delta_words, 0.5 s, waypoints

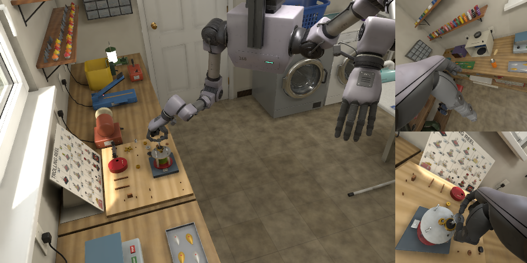R -264 961 1263, -2 100 0, -100 -2 -2, 12, tips 15 26 109, 22 62 111, 5 45 63, -12 42 56, -28 40 51. L 347 492 682, 0 100 0, 48 0 88, 96, tips 15 12 123, 26 -105 124, 5 -106 125, -16 -106 122, -40 -102 103. Base. Camera 1127, -4 59 81, 100 7 0

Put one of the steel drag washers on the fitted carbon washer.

R down 12 close 12t501508497i499491495m500500500r500500500l500500500 L right 0 B500500500
